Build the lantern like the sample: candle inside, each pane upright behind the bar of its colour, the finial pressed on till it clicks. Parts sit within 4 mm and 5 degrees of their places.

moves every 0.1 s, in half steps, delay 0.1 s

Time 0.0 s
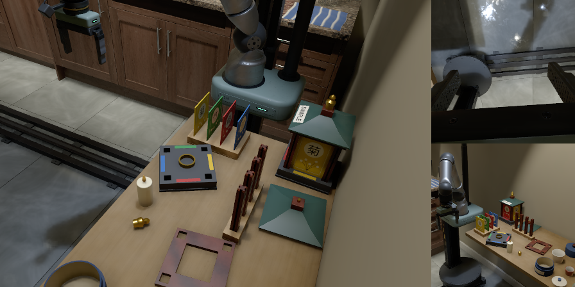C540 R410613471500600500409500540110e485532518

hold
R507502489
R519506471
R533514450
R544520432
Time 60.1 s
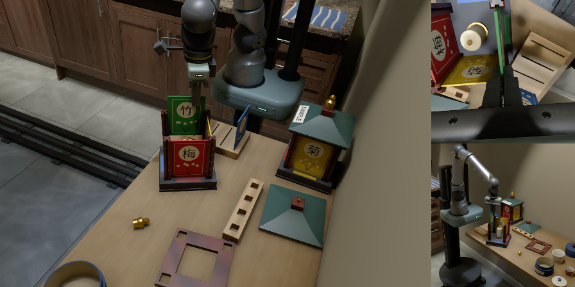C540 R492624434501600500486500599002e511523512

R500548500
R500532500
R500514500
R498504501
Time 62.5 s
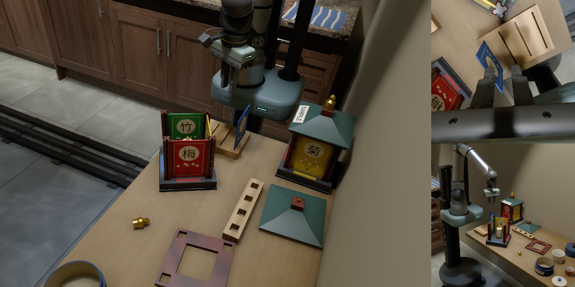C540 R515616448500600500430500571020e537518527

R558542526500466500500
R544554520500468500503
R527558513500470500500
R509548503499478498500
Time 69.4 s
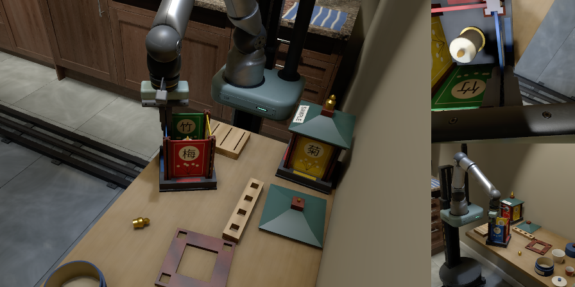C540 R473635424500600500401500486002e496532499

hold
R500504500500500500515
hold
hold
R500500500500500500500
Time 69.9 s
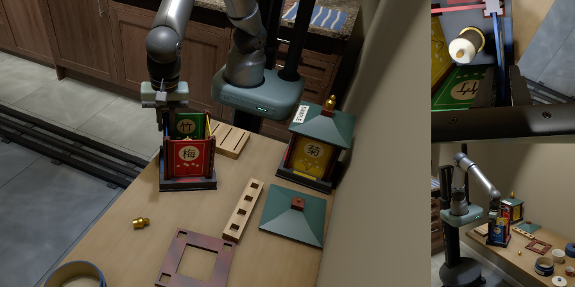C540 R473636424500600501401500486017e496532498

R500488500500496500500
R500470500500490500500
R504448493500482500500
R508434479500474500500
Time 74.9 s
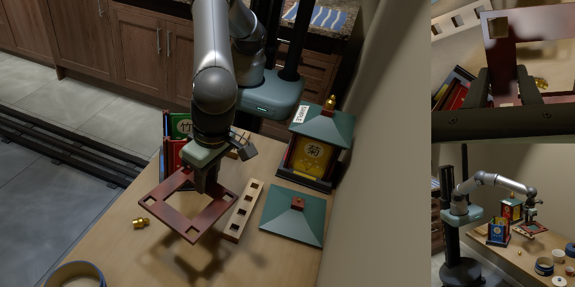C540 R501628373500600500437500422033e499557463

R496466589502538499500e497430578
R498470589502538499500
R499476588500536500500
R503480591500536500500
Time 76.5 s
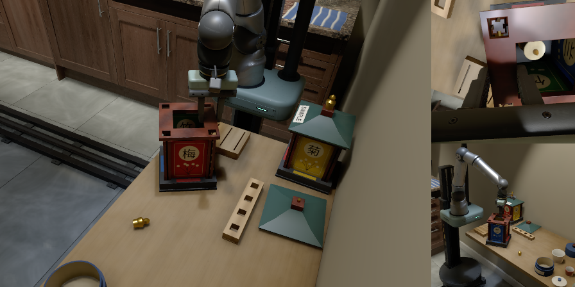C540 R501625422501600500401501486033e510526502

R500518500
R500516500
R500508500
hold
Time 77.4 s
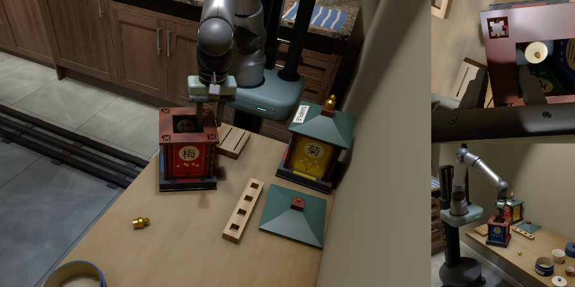C540 R501628422501600500401501486048e509526501

hold
R500498500
R501484498500494500500
R505466496500486500500
R525456486500478500500
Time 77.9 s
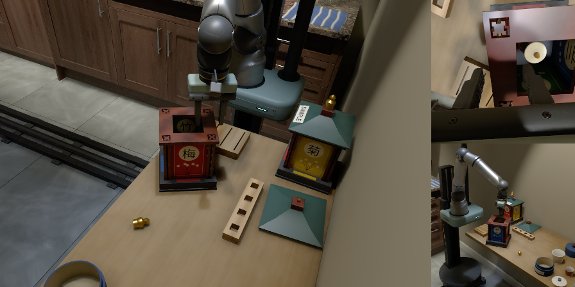C540 R502626421500600500401501483048e509526501

R546456472500472500500
R563472460500470500500
R572492453500468500503
R575508450500466500500
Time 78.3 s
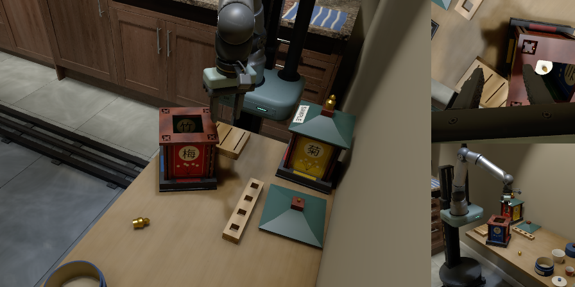C540 R513618415500600500407500462048e511526500

R577516452500466500500e492526446
R575524452500466500500
R573530453500466500500
R572534455500466500500
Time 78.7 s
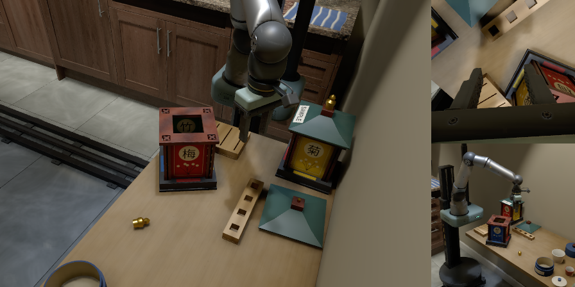C540 R530622404500600501421501439051e510532488

R570538456498466501500
R568544456498468499500
R566546457499468498500
R563552460500466500500
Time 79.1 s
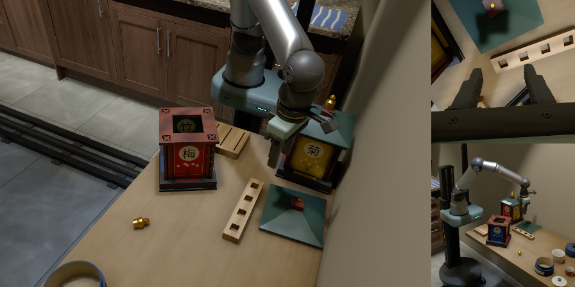C540 R545631394500600500439500421051e513540474

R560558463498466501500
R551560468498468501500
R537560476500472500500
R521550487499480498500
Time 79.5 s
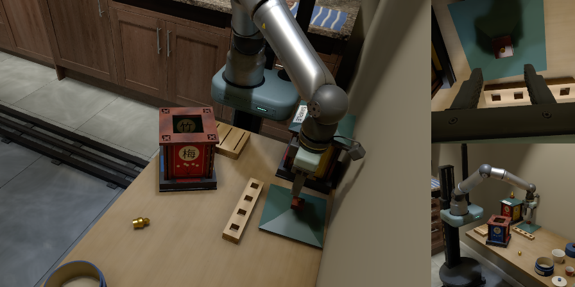C540 R558644386499600500461500408051e517551461

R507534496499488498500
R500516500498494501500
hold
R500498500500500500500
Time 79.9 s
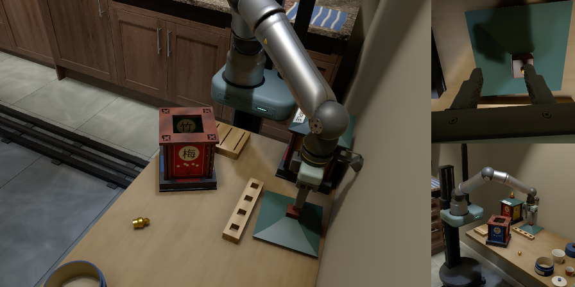C540 R559651385500600500469500405051e518556457

hold
hold
R489496485
R478492469
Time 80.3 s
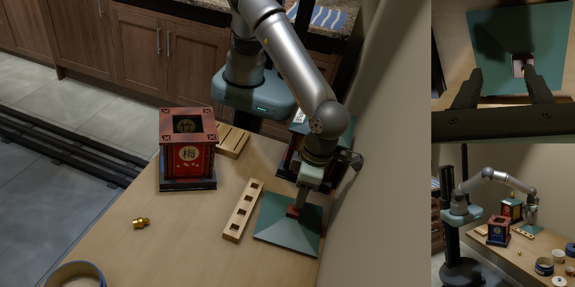C540 R559650385500600500469500405051e518556457

R480498468
R487506479e492520488
R493508490
hold
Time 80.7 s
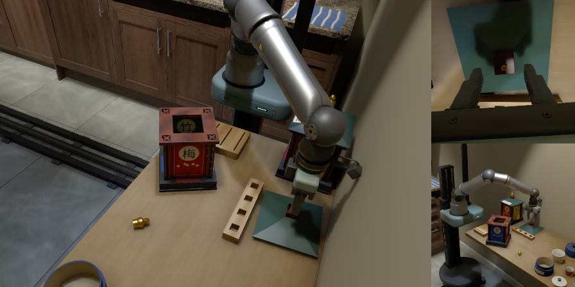C540 R555650379500600500469500405051e517560455

hold
hold
R502516499
R504530499500498500500
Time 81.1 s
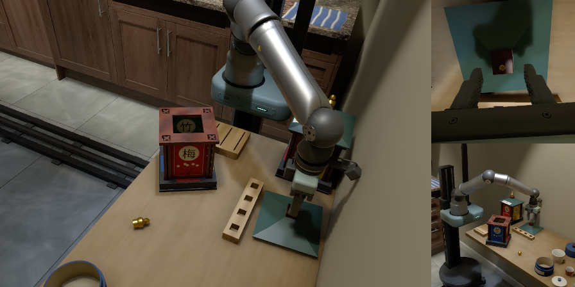C540 R555651379500600500469500405051e517561454

R504536499
R502530499
R502518499
R501506502
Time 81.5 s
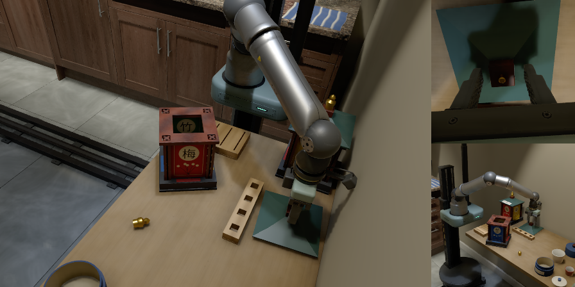C540 R556658378500600500470500405051e517564452

hold
R500498500500500500470
hold
hold
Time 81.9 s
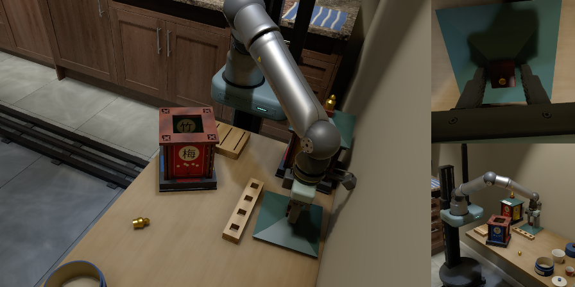C540 R556658379500600500470500405030e517564452

hold
R500498500
R500480500
R500456500
R500430500
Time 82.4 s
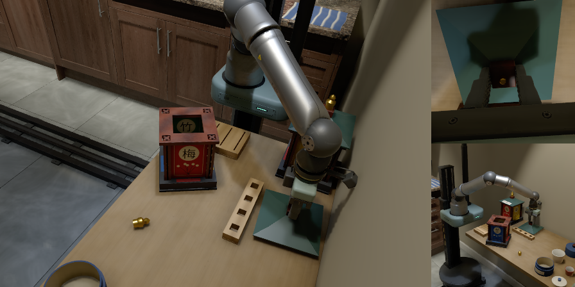C540 R556655379500600500470500405030e517563453

R499412498500502500500
R500402500500514500500
R496400501500524500500
R481408508500530500500
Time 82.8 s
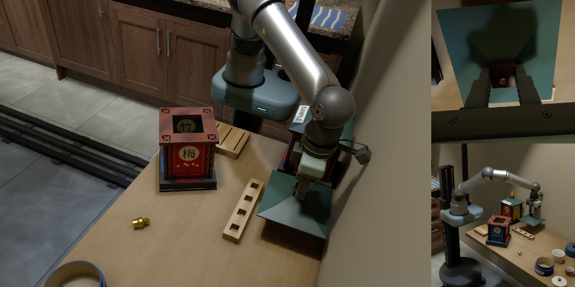C540 R556635379500600500463500407030e518556457

R463420515500532500500e486464536
R439434525500534500500
R424448533500536500500
R416458540500536500500
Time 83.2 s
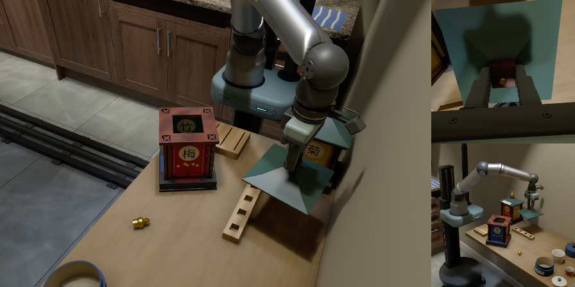C540 R545619383500600500441500419030e516547466

R413466545500534500500
R412474548500534500500
R414478547500534500500
R415482549502536499500
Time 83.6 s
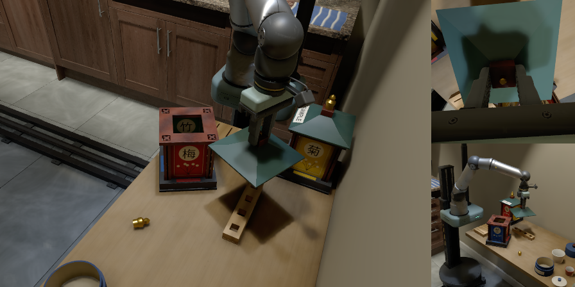C540 R529613392500600499423500436030e510538479

R414484553502536499500
R414488555500534500500
R417492557501534502500
R418496560501536502500e492478550
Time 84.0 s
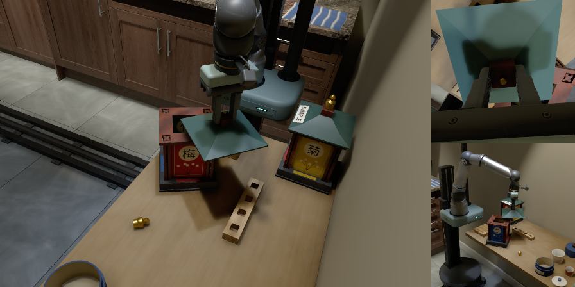C540 R507609405501600500407500462030e508531492

R422500559500534500500e494482548
R431504554500526500500
R448510543500516500500
R471518528500508500500
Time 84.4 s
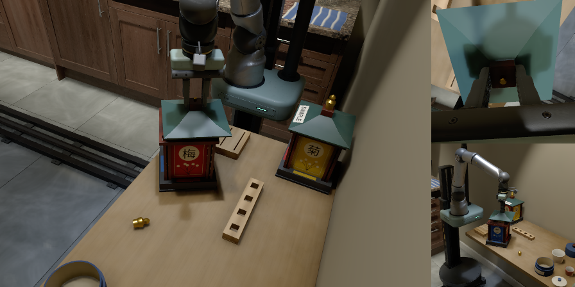C540 R491610417500600499401500484030e507527502

R487520512
R496514501
hold
hold
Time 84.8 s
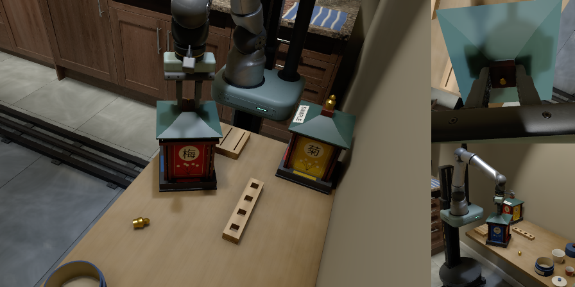C540 R488613420500600499401500486030e507526504

R502498499
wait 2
R502506499502500499500
R502514499
R502516499
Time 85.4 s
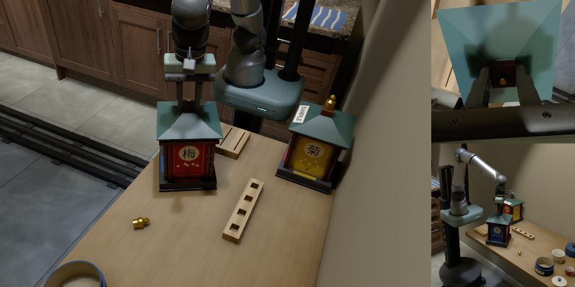C540 R488615420500600500401500486030e506526503

R500512500
R500508500
hold
hold
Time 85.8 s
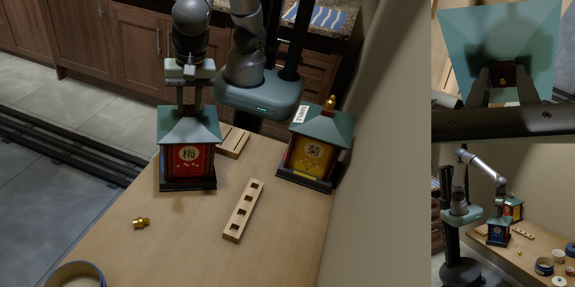C540 R488617420500600500401500486030e506527503

hold
R500502500500500500515
hold
hold
hold
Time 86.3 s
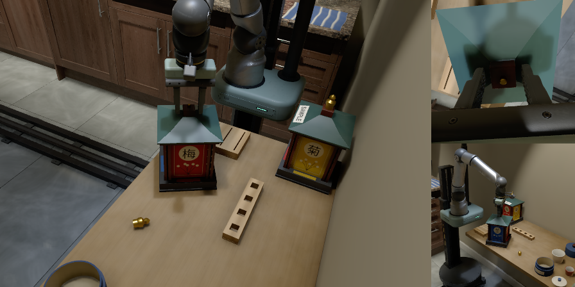C540 R488617420500600500401500486045e506527503

R498494501500502500500
R498480499498508501500
R497466489496516499500
R491456471496524499500
R481458451494530500500
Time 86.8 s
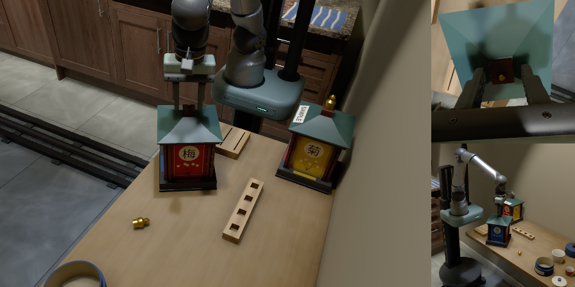C540 R488613419500600499400500493045e507526503

R475474437492532500500
R470494428492532500497
R470508423490534503500
R471516425490534503500
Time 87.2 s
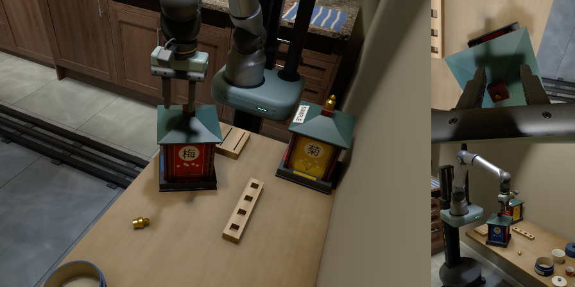C540 R482607405499600493401500517042e503531496

R470524428490534503500
R470532430490534503500
R471536433491532505500
R473542437492532507500
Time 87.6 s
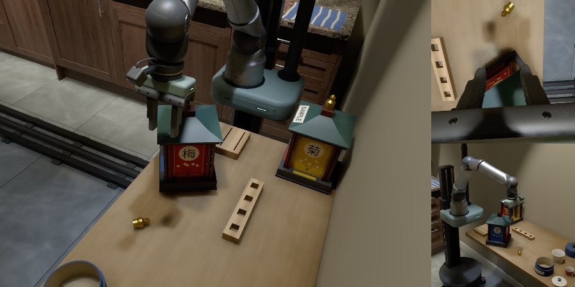C540 R476611391495599488408500539042e500539483

R474550441494534506500
R478556448493534504500
R482566462492534507500e499536463
R486572475492534509500e503528470
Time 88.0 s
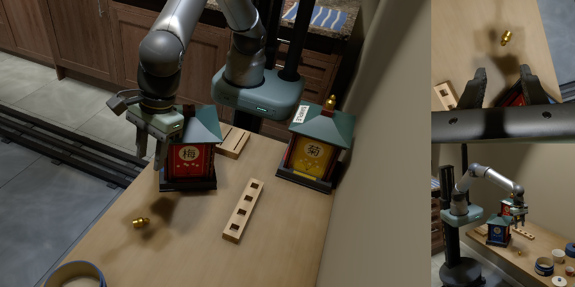C540 R470623376488598485423500564042e499548471

R492576488494534506500
R497578497494534506500
R496578501494532508500
R498576501496532507500
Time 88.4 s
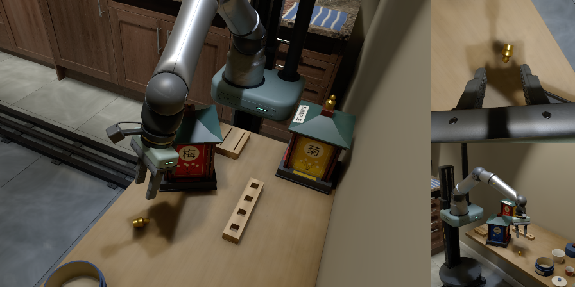C540 R468640373478596485443500582042e501554465

R498570501496530507500
R499560502498526507500
R499544502499520504500
R498528501499512502500
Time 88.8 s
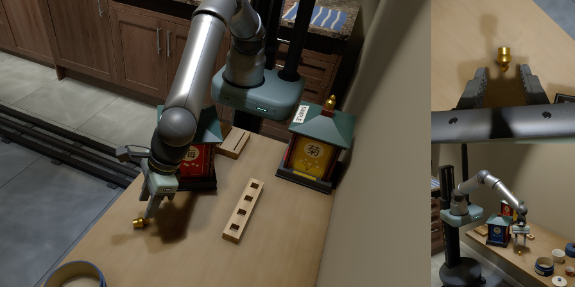C540 R468656373470595488463500593042e506560458

R498512501499504502500
hold
R500500500500500500500
hold
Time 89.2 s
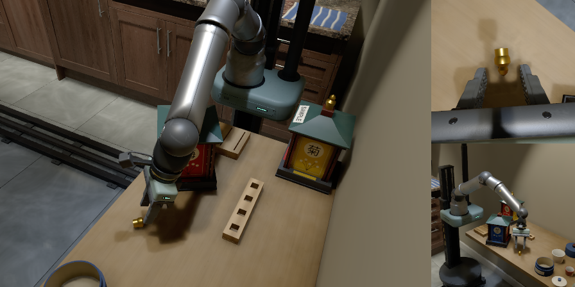C540 R467659373468594489468500595042e507562456

R502506499
R502522501
R504536501
R504538499
R504530499
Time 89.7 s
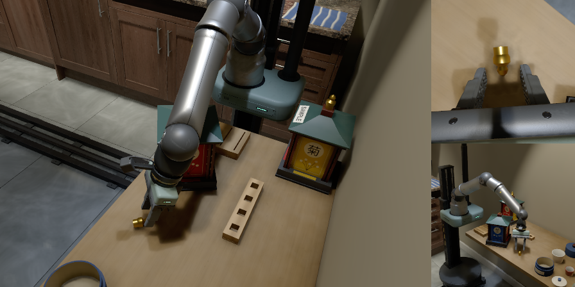C540 R468664373468594489469500595042e507564455

hold
R500502500
R500500500500500500460
R500500500500500500460
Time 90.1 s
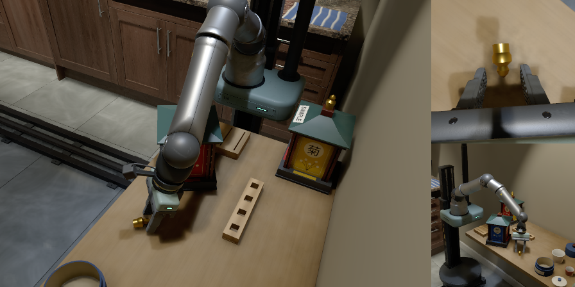C540 R468668373468594489468500595042e508566454

R500500500500500500473
hold
R500498500
R500486500503500495500
R502468501503504489500
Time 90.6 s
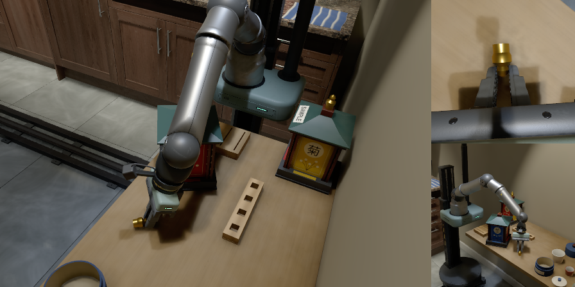C540 R468668373468594489468500595014e508566454

R505448503505506482500
R507428502507508475500
R507418504510510470500
R508414506509512468500
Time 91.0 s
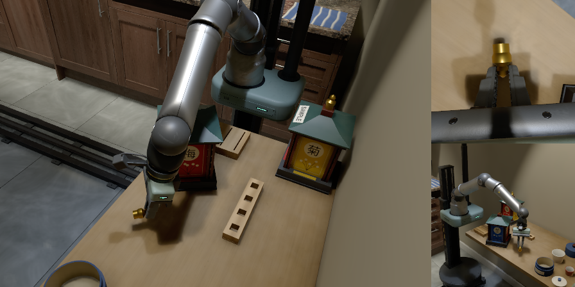C540 R469657373480598494473500596014e503563457

R511414509507512467500
R513414517507510467500
R513414523507510467500
R516416526507512467500
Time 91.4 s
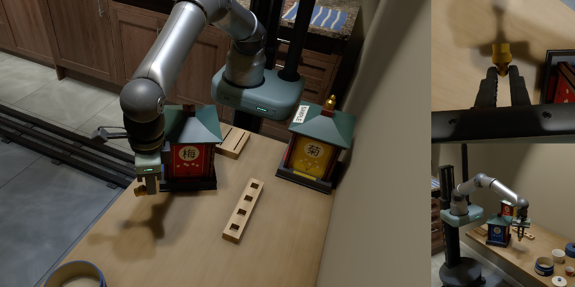C540 R472637376505600501481500598014e496563460

R518418532507512467500e472492523
R519418536504510465500
R518420540502512466500
R520422544502512466500
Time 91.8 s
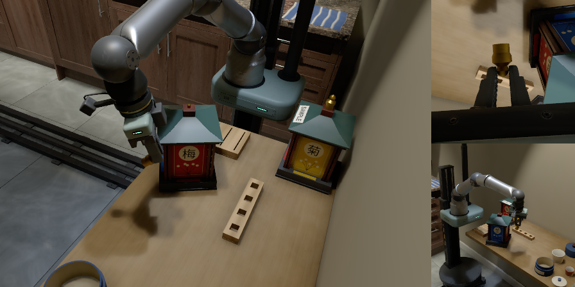C540 R475621381527596503489500599014e490561465

R521424550502512466500
R522426552502510466500
R523430556502510466500
R522434558500512466500
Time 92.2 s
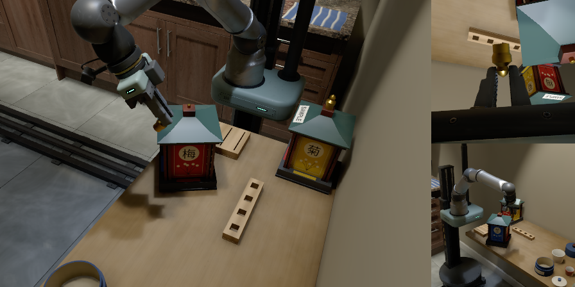C540 R480601393554584500498501600014e486553475

R522438564500512466500
R523446570500510466500
R523464570498510467500
R521486571497512470500
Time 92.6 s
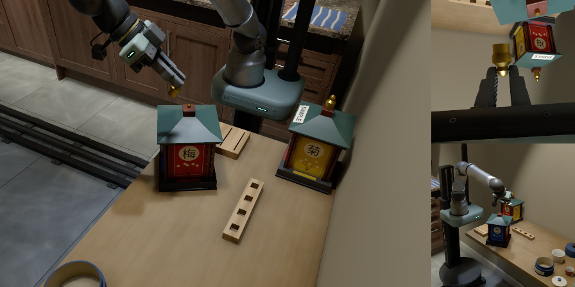C540 R485588407573568495507500600014e485542490

R517518556497510470500
R510548534497510470500e474504531
R504562513496508472500
R503556503495508476500
